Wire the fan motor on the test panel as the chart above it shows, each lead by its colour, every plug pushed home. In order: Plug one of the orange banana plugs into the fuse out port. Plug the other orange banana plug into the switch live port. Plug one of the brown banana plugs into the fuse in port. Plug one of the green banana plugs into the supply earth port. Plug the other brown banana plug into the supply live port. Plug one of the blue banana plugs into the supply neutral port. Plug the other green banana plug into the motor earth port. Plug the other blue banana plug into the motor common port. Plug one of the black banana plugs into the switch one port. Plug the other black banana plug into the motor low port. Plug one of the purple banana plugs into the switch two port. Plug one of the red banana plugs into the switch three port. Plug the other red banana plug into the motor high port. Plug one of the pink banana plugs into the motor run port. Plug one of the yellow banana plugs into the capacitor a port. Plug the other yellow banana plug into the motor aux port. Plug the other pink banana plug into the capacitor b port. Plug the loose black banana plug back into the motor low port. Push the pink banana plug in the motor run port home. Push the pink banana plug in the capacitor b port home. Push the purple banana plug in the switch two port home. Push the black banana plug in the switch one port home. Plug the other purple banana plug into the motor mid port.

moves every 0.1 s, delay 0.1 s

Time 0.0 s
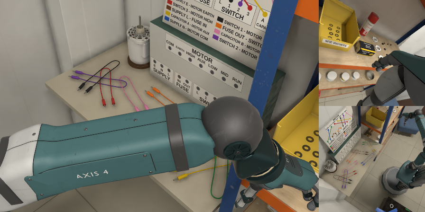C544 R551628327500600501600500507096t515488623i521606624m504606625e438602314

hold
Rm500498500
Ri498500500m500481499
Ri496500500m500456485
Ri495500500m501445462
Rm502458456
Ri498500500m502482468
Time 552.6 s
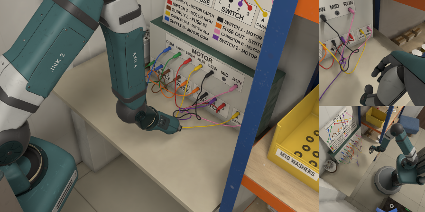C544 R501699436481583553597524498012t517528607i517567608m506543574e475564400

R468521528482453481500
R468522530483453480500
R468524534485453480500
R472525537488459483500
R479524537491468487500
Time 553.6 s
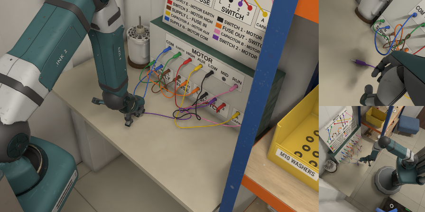C544 R480720461499600500548501588012t517528607i517567608m506543574e464580421

hold
R500500500500500500500
R499502501499496498500i500499500
R497505503498490494500
R495508504497484490500
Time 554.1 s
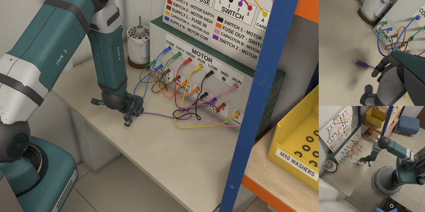C544 R480721462505600498539500592012t517528607i517566608m506543574e463581422

R493511505496479486500
R493512508496476484500
R495512512497477484500
R499508518498480486500
R504504523499484488500
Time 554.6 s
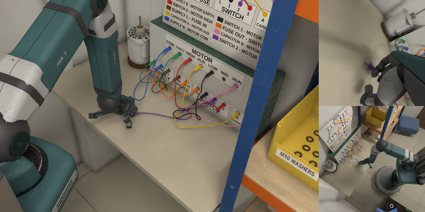C544 R479726468532595500501500600012t517528607i517566608m506543574e460587427

R507504525500488491500
R507506523500492493500
R506508517500495496500
R504511511500498498500
R503511505i499502502
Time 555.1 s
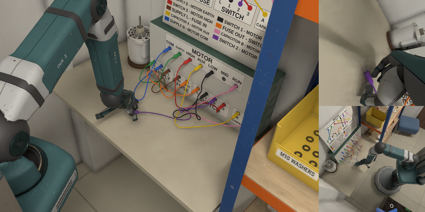C544 R482729477541591504490500600011t517528607i518565608m506543574e460593429

hold
hold
hold
hold
R500502499t500505500i500496501
hold
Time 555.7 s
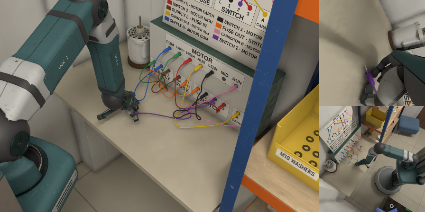C544 R482729478541591504490500600010t517529606i518564607m506543574e460594430

hold
Ri501496501
Rt500502500i500496501
Rt501500500i500496500
Rt500497500i500496501
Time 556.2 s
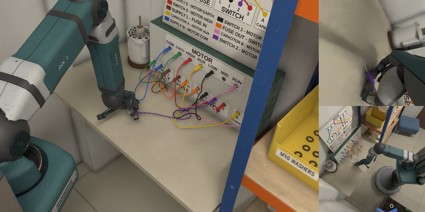C544 R482729478541591504490499600003t517534606i518559607m506543574e460594430

Rt501500500i500499500
Rt500503499i500498499m500500498
Rt501506498i501497498m500500497
Rt501504498m500500497
Rt501504499i501495499m500500497
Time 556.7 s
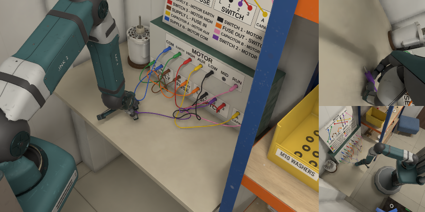C544 R482730478541591504490500600001t517534605i519558606m506543571e460594430

R500502496500501501500m500500497
R500502488500504503500m500500497
R500502482500509507500t501505498m500500497
R500502483500516513500
R500502486501521517500m500500497
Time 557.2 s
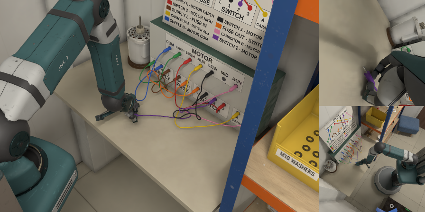C544 R482730473532595500503499600001t517535606i519557607m506543567e461592428

R501502488502524518500
R501502488503524518500
R501502488505525517500t501505498m500501498
R500502488507525516500
R500502488508525516500
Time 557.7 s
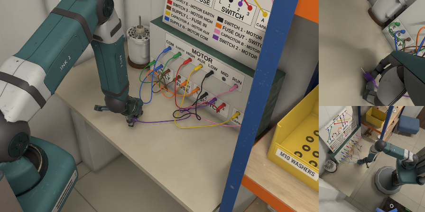C544 R481730467501600501544499590001t517535605i519557607m506544563e464591426

R500502488509525515500
R500502488510525514500
R500501488512524513500
R499502487514523513500
R499502487516523512500
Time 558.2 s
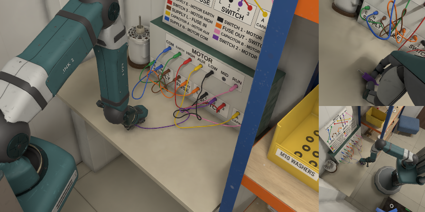C544 R480730463482595524577499564000t518535605i519557607m506544563e467593426

R499502488517522512500
R499502490518520511500
R499502493520518510500
R499503495521516509500
R499503497520513507500
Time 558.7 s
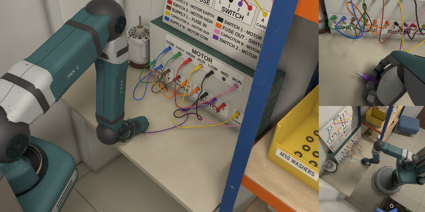C544 R479730461479578560594499534000t518536605i519557607m506544563e470604427

R500502498516509505500
R500502499509505503500
hold
hold
R502494497500501501500
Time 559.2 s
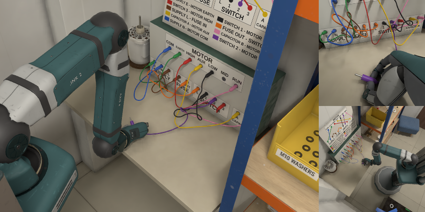C544 R479730461481567572596499527000t518535605i519557607m506544563e471610428

R505487493500503501500t501509496i502490495m500500501
R512479488500506504500t502515492i503485491
R518475484499509507500t501511495i501489494m500501500
R524474482498512510500t501507497i500493496m500501499
R527475480497514512500t501508497i502492496
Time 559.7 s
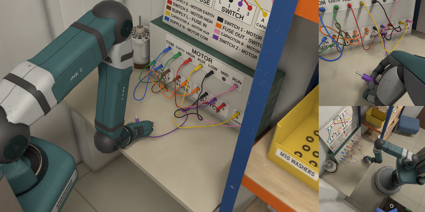C544 R487720454484567573599508514000t517536605i519556607m506545563e475597422

R528476479497515512500
R529477479497516513500t501510496i502490495
R529477480498516513500t502512494i502489493
R529476481498516513500t502513493i502487492
R530474485497516514500t503515492i500485490
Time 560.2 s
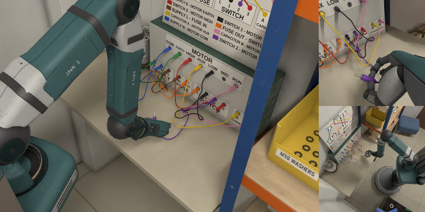C544 R501707445489567574594531486000t516537605i524556608m506545563e479577408

R531473491497517516500t504516491i498485490
R532472499497516516500i503483489
R531472505497516516500t503517490
R530471509496515517500
R529471510495515516500
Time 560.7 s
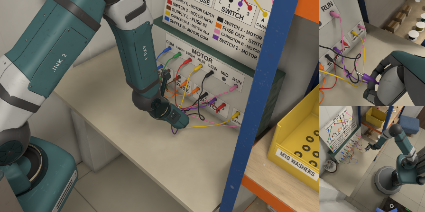C544 R517693445491568573573554459000t517537605i519556608m506545563e475561396

R527473509496514514500
R523478507496513512500
R517483506496509509500
R512488504497506506500
R506494502499503503500
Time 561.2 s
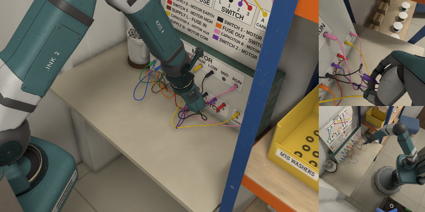C544 R527682449492571570552563442000t517537605i519556608m506545563e473558393

Rt503513493i503486491m500500499
Rt502509496i502490494
R500500500500500500500t502506497i502492495
R501500501
R505501505499500501500t501507497
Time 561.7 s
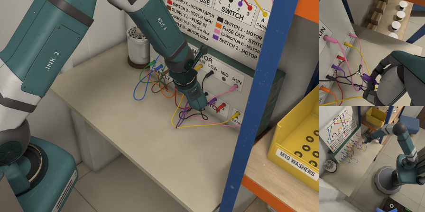C544 R528682450492571570551563442000t518536605i520557608m506545562e473558393

R509502509499500502500
R513503514498500502500
R516503518498500503500
R517503520498500503500
R518503520498500503500t502510496i501491495m500500501
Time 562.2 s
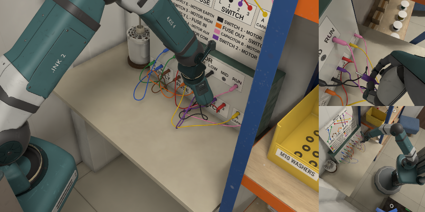C544 R534683457489573567548563439000t517536605i520556608m506545562e477564397

R518503520498500502500t502512494i501489493
R519504519499500502500t502513493i501487492
R518505516t502515492i501485490
R517506513t503516491i502484489
R513505509500501500500t503517491i502483489
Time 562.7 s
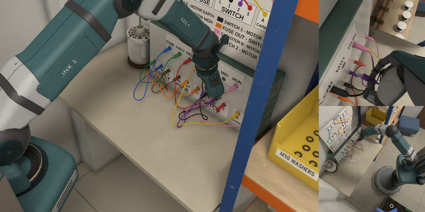C544 R543686466486574566546563438000t517537605i520556607m506545563e482574402

R510504506t502516491i502484490
R505502503t502515492i503485491
Rt502516491i503484490
R500499500t502512494i502487493m500500499
Rt502508496i502491495
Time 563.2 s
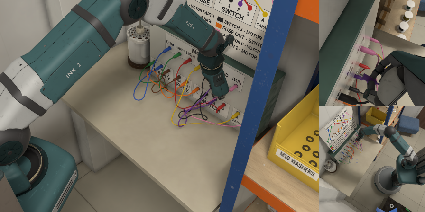C544 R546687468487574566545563437000t517537605i519556608m506545563e484577403

Rt502508497
R502500501499499500500i501491495
R503499502499499501500
R503499503499499501500
R503500503t501510495i502490494m500500501
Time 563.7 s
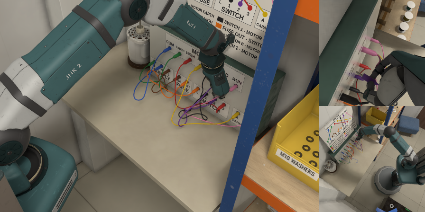C544 R547687469486575565545563437000t517536606i518557608m506545562e484578404

R503500503
R504500503t501509496i502491495
Rt502510496
R503499502t502512494i502489493
R503497501t502513493i502487492
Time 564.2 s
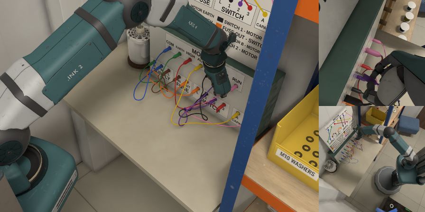C544 R548687470485575565545563437000t517536606i518557608m506545563e485579405

R504496500t502515492i503485491
R504496499500500500500t503517491i504484490
R505495498t503518490i503482488
hold
Ri504482488
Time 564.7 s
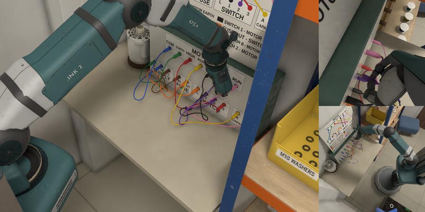C544 R549686470486575565545563437000t517537605i518556608m506545563e485579404

hold
hold
R503497501
R504497502501500499500
R504498501504504496500
R503499501508508494500
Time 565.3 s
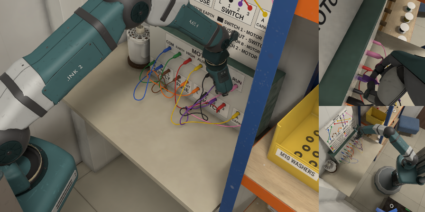C544 R549685470489574567545564437000t516537605i518556608m506545563e485579404

R503499501511511493500
R502499501512512493500
R502499501512512493500
R502499501512511494500
R502499500508508496500
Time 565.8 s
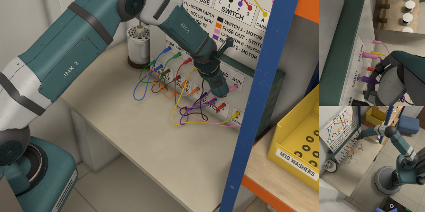C544 R550685471511559580540571442000t515536606i519556608m506545563e482574403

Rt505519488
hold
hold
R502497501
R504497502
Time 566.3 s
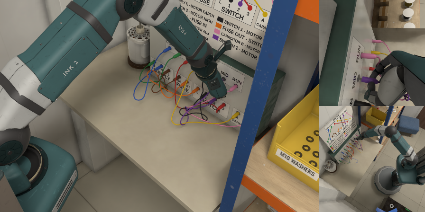C544 R550685471514557581539572443000t515536606i519556608m506545563e482574403

R505497504
R507496505
R507496506
R508497507
R509497508
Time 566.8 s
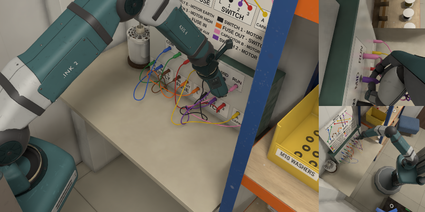C544 R552685472514557581538573443000t514537605i518556608m506545563e482575403

R509497509
R508497508
R506497506
R505498504
R503498502500499499500
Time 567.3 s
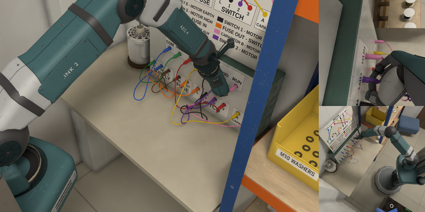C544 R552685473514557581538573443000t514537605i518557608m506545563e483576403

R501499501
R500499500
R500499500
hold
hold
R500500500500500500500
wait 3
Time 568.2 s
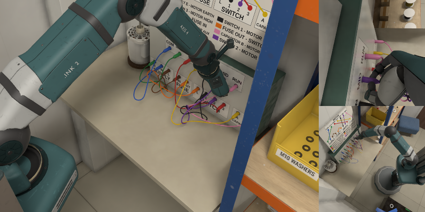C544 R552685473514557581539572443000t515537606i519556608m506545563e483575403

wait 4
Rt505518489
Rt504512493i502488493m500499503
Rt503501500i500499498m500499506
Rt502495501i498506500m500498508
Rt502494501i496507499m500500507
Rt502493501i498507500m500500508
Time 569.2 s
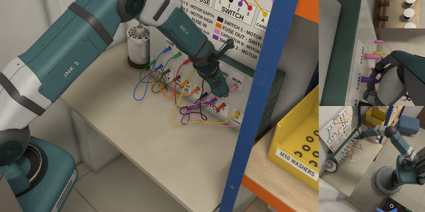C544 R552685472514557581539573443006t517532607i518562608m506543571e483575403

Rt501497500i499505500m500500506
Ri499503500m500501506
R500500499
R499496494500501500500i499500499
R498492488t499501500
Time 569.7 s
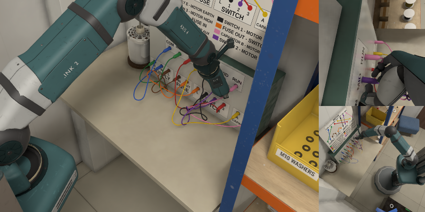C544 R552684471514557581538573443010t518530607i517566607m506544577e482574403

R495487482500502500500i499498500
R493485477500502500500m500500499
R491485474500502500500m500500498
R489488475500502500500i500498500
R487491476500502500500i500499500m500499498
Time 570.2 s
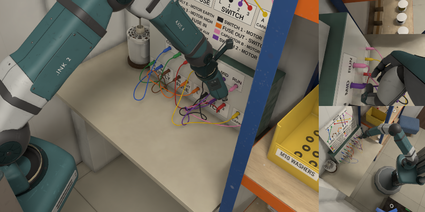C544 R548677460517556581536573442008t517531607i518564608m506544576e479564396

R487493479
R489495483500501500500
R493496489
R496498494
hold
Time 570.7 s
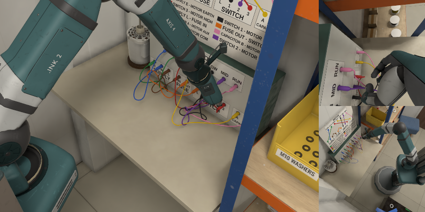C544 R544675452519556581536572441008t517531607i518564608m507543575e475558392

hold
R499500500t500498500i500501500
R493498495498497500500t500493500i499506500
R484496488496493498500
R471493478494487497500
R460491472492482496500
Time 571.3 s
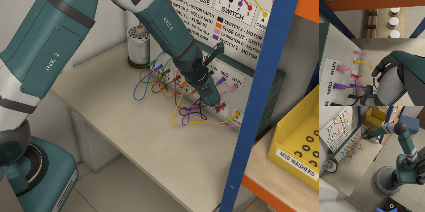C544 R537673447513560579543569441017t517525607i517569608m506543575e472554389

R452492470489476495500
R447495472487471494500
R444501477486466493500
R444505483486463493500
R451506488487465494500
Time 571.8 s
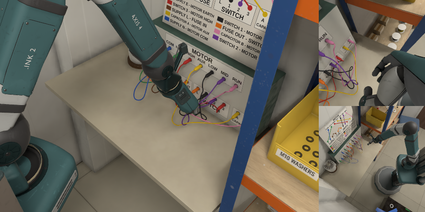C544 R510673432482576563577550461017t517524607i517570608m506543575e460544380

R459506491489470495500
R470504495492478497500
R479503497495485498500
R489501500
R496501501499498500500
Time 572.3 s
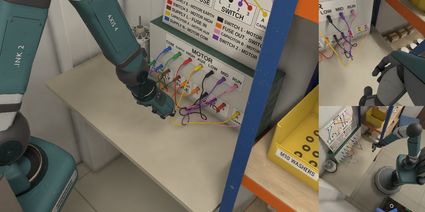C544 R496675428469584544590541485017t517524607i517570608m506543575e455542379

R499500501
hold
R500500500500500500500
R500500500
hold
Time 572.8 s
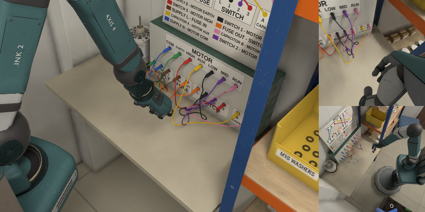C544 R495675428468584543590541486017t517524607i517570608m506543575e455542379

hold
hold
hold
hold
